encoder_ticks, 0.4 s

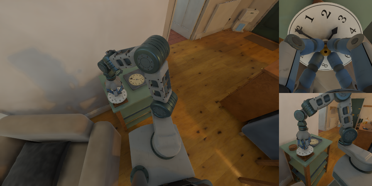R joints 5 -55 14 113 0 53 -135, 450 248 105, 0 0 -100, -100 -7 0, 15, tips 0 -16 158, 17 0 158, 0 18 157, -17 0 158. Torso joints 504. Base. Camera 10 151 714, 55 -10 -83, -17 -98 0
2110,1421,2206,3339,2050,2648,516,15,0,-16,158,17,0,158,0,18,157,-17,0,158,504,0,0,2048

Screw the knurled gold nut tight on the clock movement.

2061,1487,2184,3369,2048,2641,1025,0,0,-9,154,6,0,152,0,7,152,-6,0,152,504,0,0,2048
